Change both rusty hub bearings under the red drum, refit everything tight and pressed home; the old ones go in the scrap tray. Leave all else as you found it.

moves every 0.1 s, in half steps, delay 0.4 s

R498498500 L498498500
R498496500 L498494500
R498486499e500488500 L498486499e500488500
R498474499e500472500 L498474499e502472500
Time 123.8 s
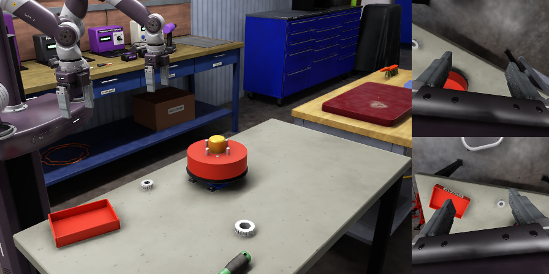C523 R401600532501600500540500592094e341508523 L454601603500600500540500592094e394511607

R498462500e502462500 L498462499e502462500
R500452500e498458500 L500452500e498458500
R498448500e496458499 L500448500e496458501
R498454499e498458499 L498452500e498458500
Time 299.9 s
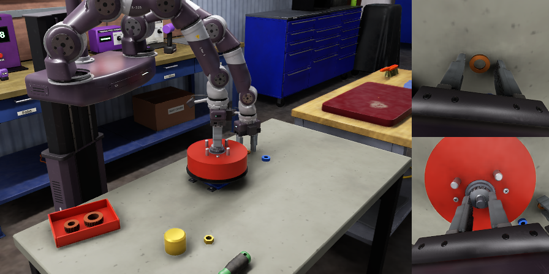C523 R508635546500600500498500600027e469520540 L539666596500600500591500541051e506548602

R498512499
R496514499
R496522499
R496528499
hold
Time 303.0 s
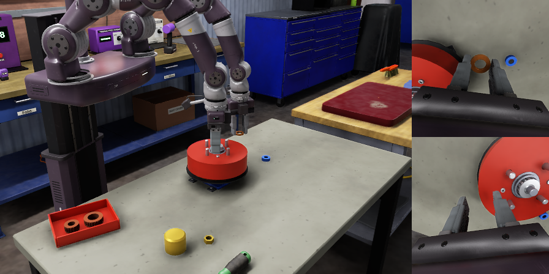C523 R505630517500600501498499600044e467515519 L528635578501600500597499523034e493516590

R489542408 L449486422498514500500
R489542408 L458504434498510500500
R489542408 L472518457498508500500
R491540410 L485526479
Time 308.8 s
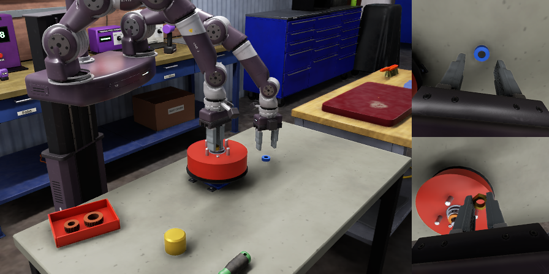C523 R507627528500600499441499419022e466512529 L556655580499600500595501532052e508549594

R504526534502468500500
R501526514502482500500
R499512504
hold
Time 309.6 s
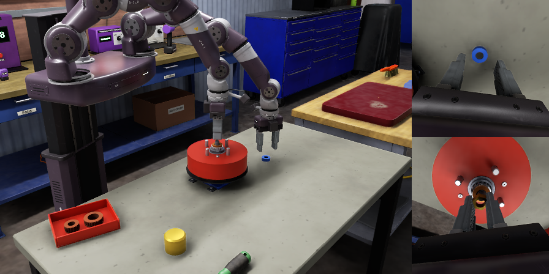C523 R509629547500600500493500400022e467515540 L556656580500600500595500532052e508549594

R497500495 L497498497
hold
hold
hold
R496504499 L498514499
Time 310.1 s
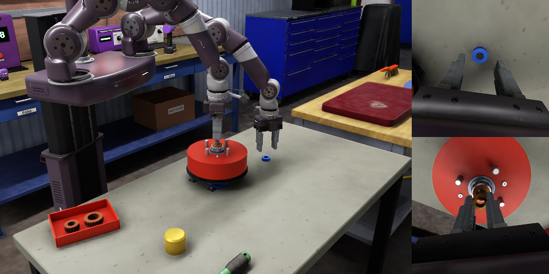C523 R509629547500600500492500400022e467515540 L556656580500600500595500532052e508549594

R496512499 L496532499
R498518500 L498538499
R500518500 L500532500
L498524500
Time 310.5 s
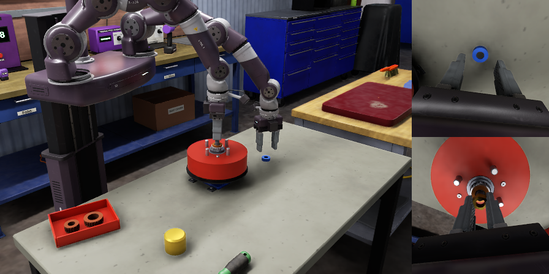C523 R508629547500600500492500400022e467516540 L556656580500600500595500532052e508551594

R496502499 L498516499
L496508499
hold
hold
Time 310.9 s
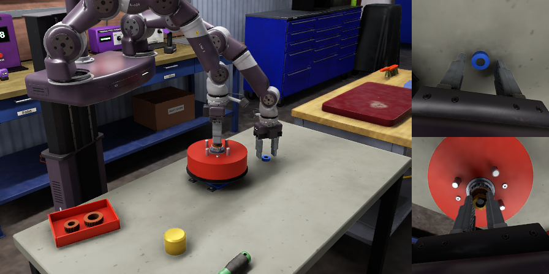C523 R508633547500600500492500400022e468518540 L556664580499600500595501532052e508558594

R496502499500546500500
R496502499500592500500
R496502499500608500500
R496502499500610500500
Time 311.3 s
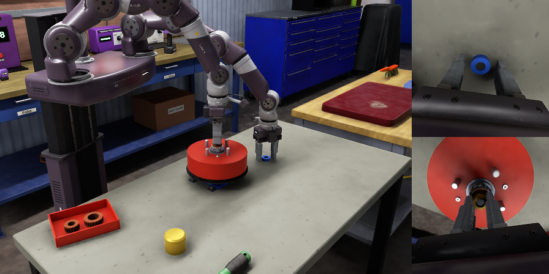C523 R508633547500600500492500400022e468518540 L556666580500600500595500532052e508560594

R496502499498610500500
R496502499498610500500
R496502499498610500500
R496502499498610500500
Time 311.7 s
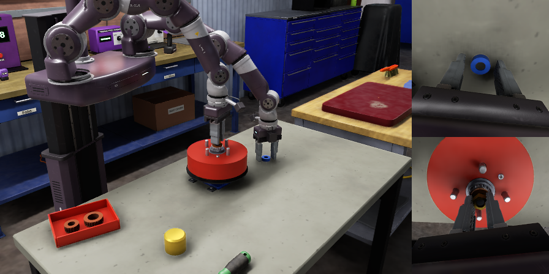C523 R508633547500600500434500425022e468518540 L556666580500600500595500532052e508560594

R496502499498610500500
R496502499498608500500
R496502499498608500500
R496502499498610500500
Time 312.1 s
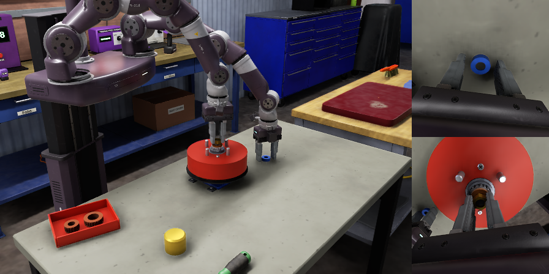C523 R508633547500600500400500499022e468518540 L556666580500600500595500532052e508560594

R496502499498610500500
R496502499500610500500
R496502499500610500500
R496502499498610500500
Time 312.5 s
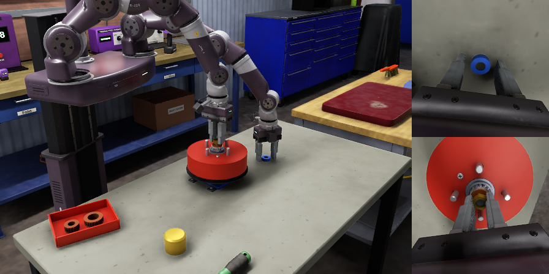C523 R508633547500600500431500572022e468518540 L556666580500600500595500532052e508560594

R496502499500608500500
R496502499500608500500
R496502499498610500500
R496502499500610500500
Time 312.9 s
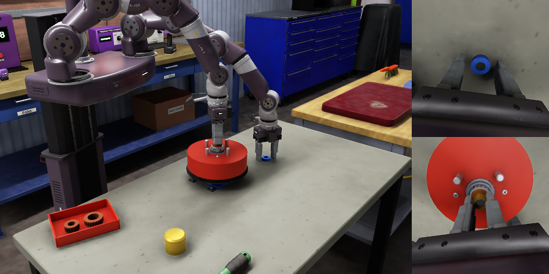C523 R508633547500600500507500600022e468519540 L556666580500600500595500532052e508560594

R496502499500610500500
R496502499498610500500
R496502499500610500500
R496502499500610500500
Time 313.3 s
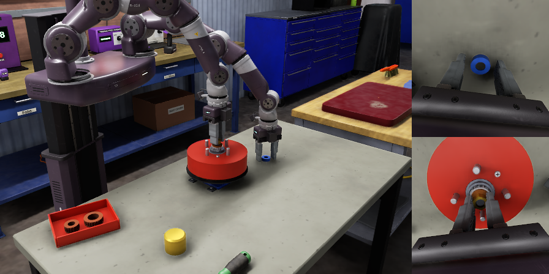C523 R508633547501600500578500562022e468519540 L556666580500600500595500532052e508560594

R496502499498608500500
R496502499500608500500
R496502499500610500500
R496502499498602500500
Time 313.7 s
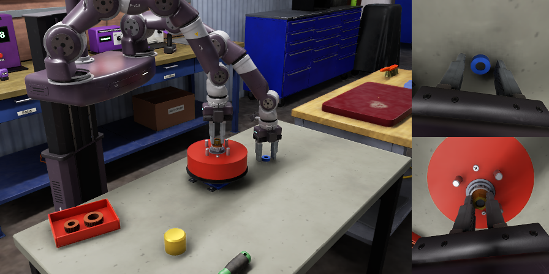C523 R508633547501600500599499484022e468519540 L556666580500600500595500532052e508560594

R496502499500564500500
hold
hold
hold
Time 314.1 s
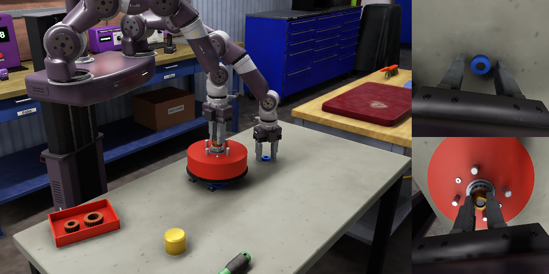C523 R508633547501600500556500417022e468519540 L556666580500600500595500532052e508560594

R496502499500500502513
hold
hold
hold
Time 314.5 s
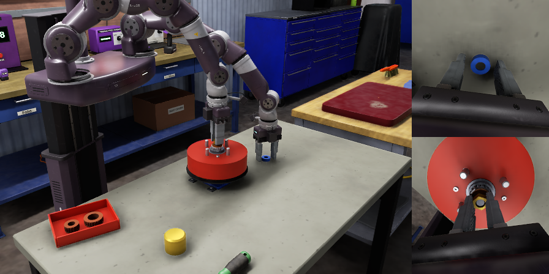C523 R508633547501600500540500408022e468519540 L556666580500600500595500532052e508560594

R498496499500476498500
R498498499500434498500
R496498501500406500500
R496498501500396502500
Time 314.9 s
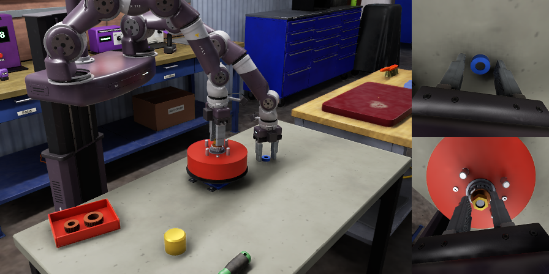C523 R508634547500600500540500408035e468519540 L556666580500600500595500532052e508560594

R498498499502394500500
R498500499502394500500
R498498499500396500500
R498498499500396500500
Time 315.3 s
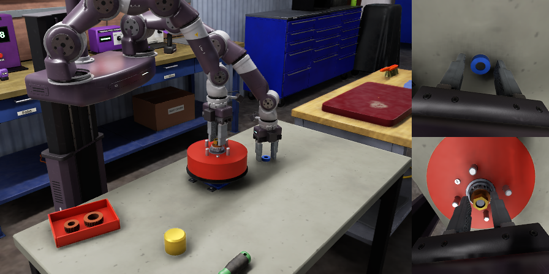C523 R508634547500600500581500441035e468519540 L556666580500600500595500532052e508560594

R498498499502394500500
R498498499502394500500
R496498499500396500500
R496498499500394500500
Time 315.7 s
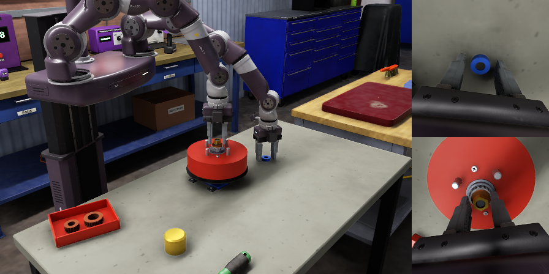C523 R508634547500600500598500517035e468519540 L556666580500600500595500532052e508560594

R498498499500394502500
R498498499500396500500
R498500500502396500500
R498498500502394500500
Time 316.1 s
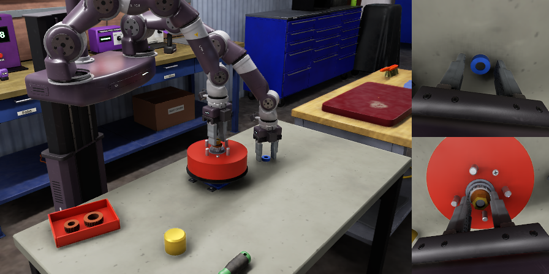C523 R508634547500600500556500583035e468519540 L556666580500600500595500532052e508560594

R498498499500394500500
R498498499500394500500
R496498499500396500500
R498498499502396500500
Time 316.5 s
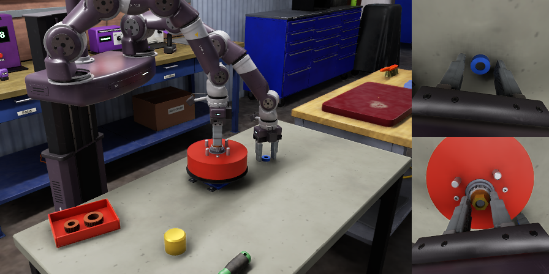C523 R508634547500600500479500598035e468519540 L556666580500600500595500532052e508560594

R498498499502396500500
R498498499500394500500
R498498499500394500500
R498498500502394500500
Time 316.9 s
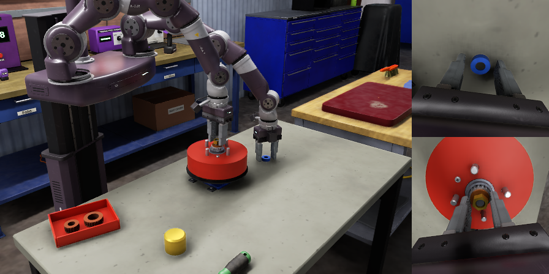C523 R508634547500600500415500552035e468519540 L556666580500600500595500532052e508560594

R498498500502396500500
R498498499501396498500
R496500499500420498500
R496498499500460500500
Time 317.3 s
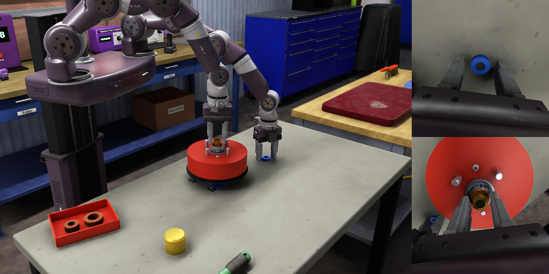C523 R508634547499600500403499475035e468519540 L556666580500600500595500532052e508560594

hold
hold
hold
R498500499500502500465
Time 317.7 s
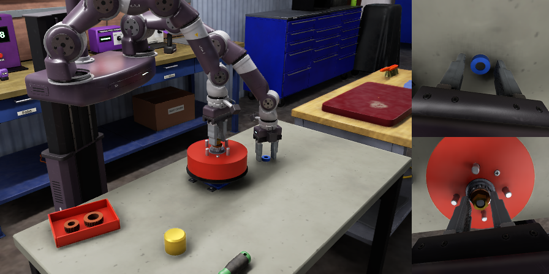C523 R508634547500600500439500421035e468519540 L556666580500600500595500532052e508560594

hold
R498498499
hold
R498498499500524500500
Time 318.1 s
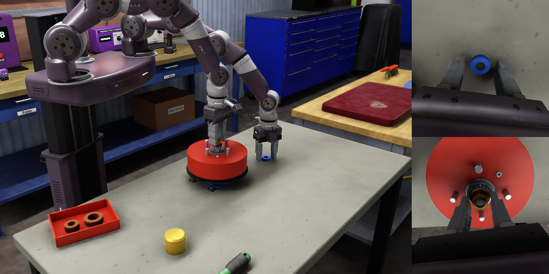C523 R508634547500600500440500420023e468519540 L556666580500600500595500532052e508560594

R498498499500566498500
R498498499500594498500
R498498499498604500500
R498498499498606500500
R498498499498606500500
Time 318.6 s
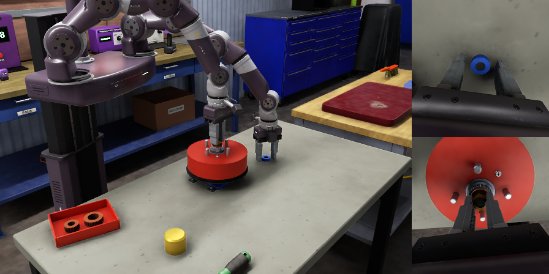C523 R508634547500600500429500429022e468519540 L556666580500600500595500532052e508560594

R498498499498606500500
R496498499498604500500
R496498499498604500500
R496498499498606500500
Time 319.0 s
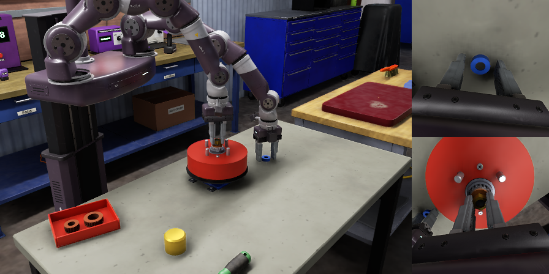C523 R508634547500600500400500501022e468519540 L556666580500600500595500532052e508560594

R496498499498606500500
R496498499498604500500
R496498499498606500500
R496498499500606500500
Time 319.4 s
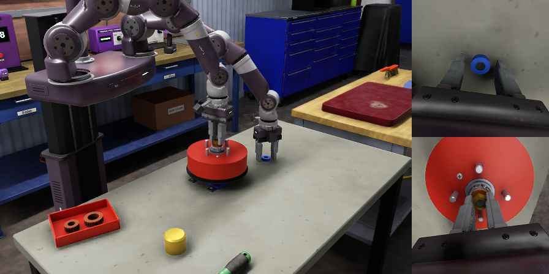C523 R509634547500600500431500572022e468519540 L556666580500600500595500532052e508560594

R496498499500606500500
R496498499499604502500
R496498499498606500500
R496498499498606500500
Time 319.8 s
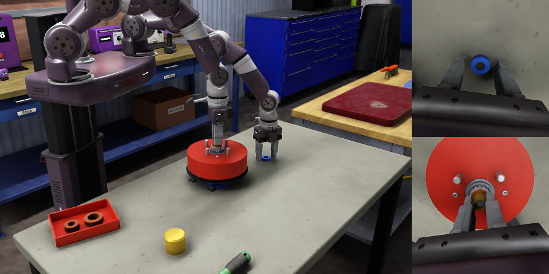C523 R509634547501600500505500600022e468519540 L556666580500600500595500532052e508560594

R496498499500604500500
R496498501498604500500
R496498501498606500500
R496498501500606500500
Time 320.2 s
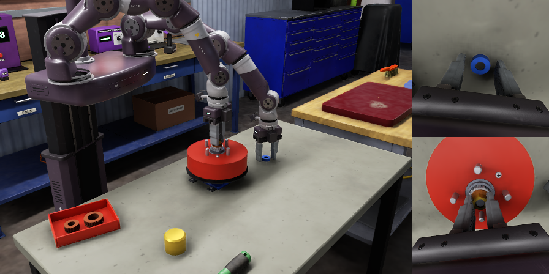C523 R508634547500600500576500566022e468519540 L556666580500600500595500532052e508560594

R496498501500604500500
R496498501500606500500
R496498501500606500500
R498498500498606500500
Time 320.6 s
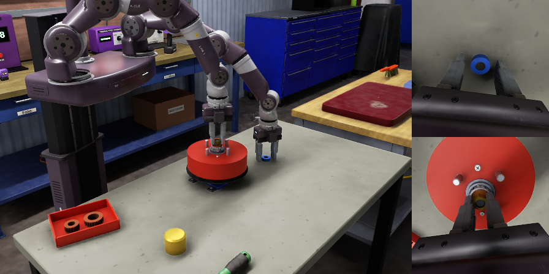C523 R508634547500600500600500491022e468519540 L556666580500600500595500532052e508560594

R498498500498582500500
R498498500500538500500
hold
hold
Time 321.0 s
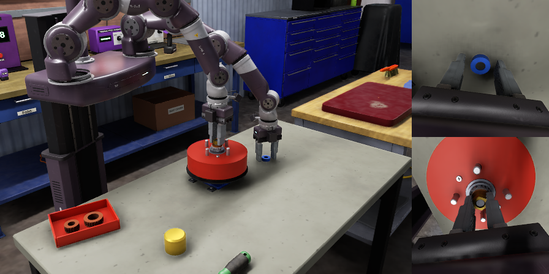C523 R508634547500600500563500422022e468519540 L556666580500600500595500532052e508560594

R498498499500500500513
hold
hold
hold
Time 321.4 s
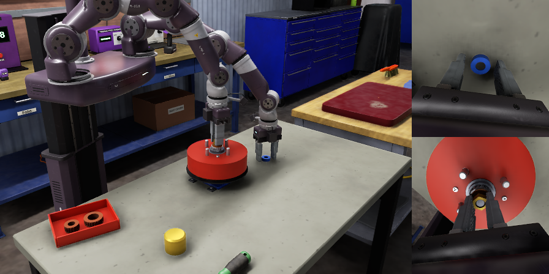C523 R508634547500600500540500408022e468519540 L556666580500600500595500532052e508560594

R498498500500492500500
R498498500500456500500
R496498499500416500500
R496498499502398500500
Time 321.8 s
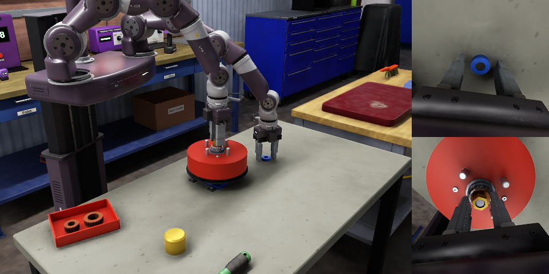C523 R508634547500600500540500408035e468519540 L556666580500600500595500532052e508560594

R498498499502394500500
R498498499502394500500
R498498499500396500500
R498500499500396500500
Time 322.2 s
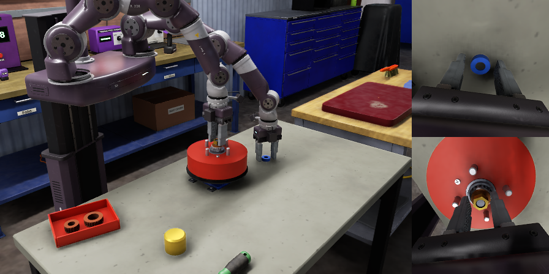C523 R508634547500600500581500441035e468519540 L556666580500600500595500532052e508560594

R498500500502396500500
R498498499502394500500
R496498499500394500500
R496498499500394500500
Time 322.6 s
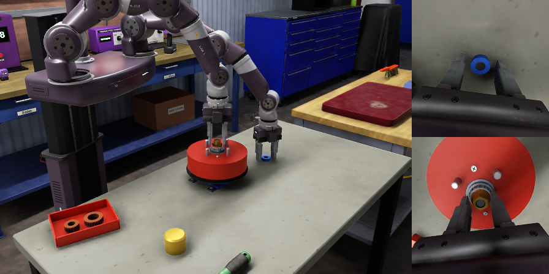C523 R508634547500600500598500518035e468520540 L556666580500600500595500532052e508560594

R498498499500396500500
R498498499500396500500
R498498499502394501500
R498498499502394501500
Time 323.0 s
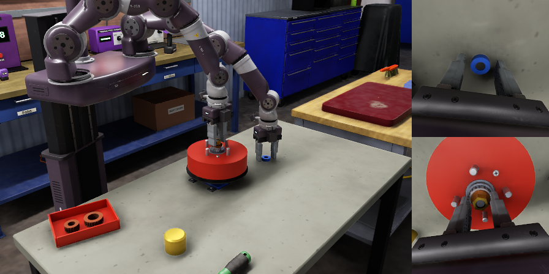C523 R508634547500600500555500583035e468519540 L556666580500600500595500532052e508560594

R498498499500396500500
R496498501500394498500
R496498501502394500500
R498498499502396500500
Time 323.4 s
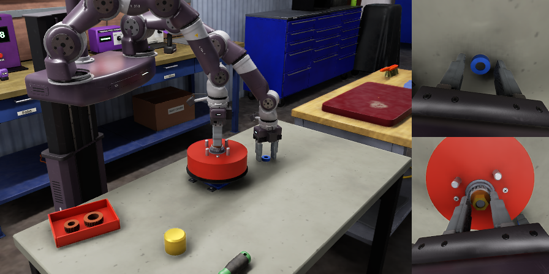C523 R508634547500600500479500598035e468520540 L556666580500600500595500532052e508560594

R498498499500396500500
R498498499500394500500
R498498499502394500500
R498498499502396500500
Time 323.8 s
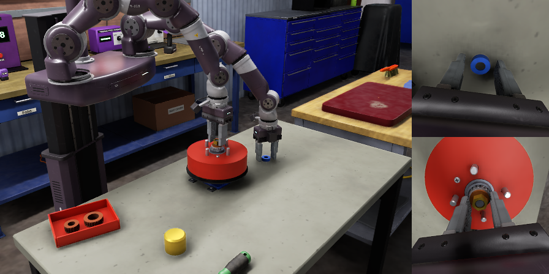C523 R508634547500600500415500552035e468519540 L556666580500600500595500532052e508560594

R498498499500394500500
R496498501500394498500
R496498501502404500500
R498498499502440500500
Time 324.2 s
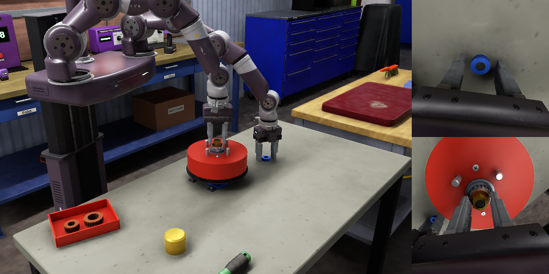C523 R508634547500600500403500475035e468520540 L556666580500600500595500532052e508560594

hold
hold
hold
R496498499500500500465
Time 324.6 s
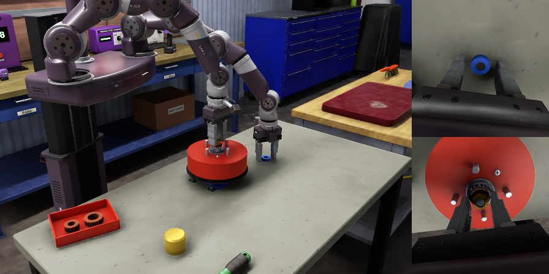C523 R508634547500600500439500420035e468519540 L556666580500600500595500532052e508560594

hold
hold
hold
R498500499500524500500
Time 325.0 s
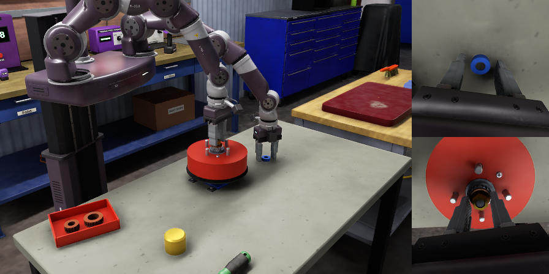C523 R508634547500600500440500420023e468519540 L556666580500600500595500532052e508560594

R498500499498568500500
R498500499498596500500
R498500499498604500500
R498500499498606500500
R498500499498606500500
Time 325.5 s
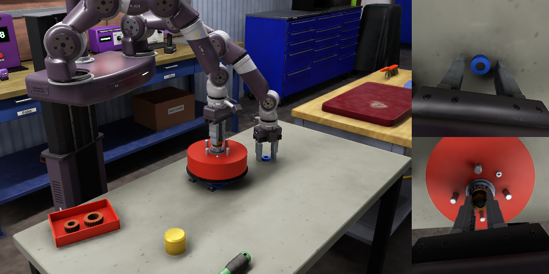C523 R508634547500600500429500429022e468520540 L556666580500600500595500532052e508560594

R496500499498604500500
R496500499498604500500
R496500499498606500500
R496500499499606502500
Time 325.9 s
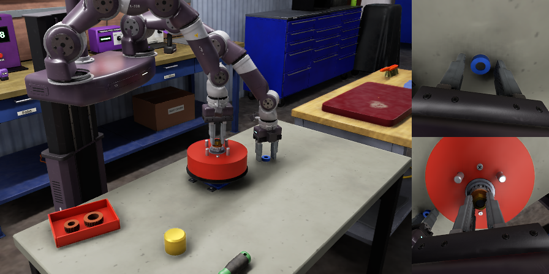C523 R508634547500600500400500501022e468519540 L556666580500600500595500532052e508560594

R496500499499604502500
R496500499498604500500
R496500499498606500500
R496500499500606500500
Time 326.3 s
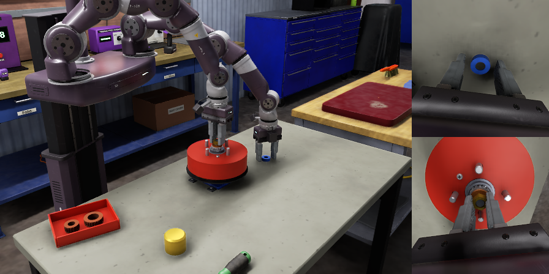C523 R508634547501600500431500573022e468519540 L556666580500600500595500532052e508560594

R496500499500606500500
R496500499498606500500
R496500499498604500500
R496500499500604500500
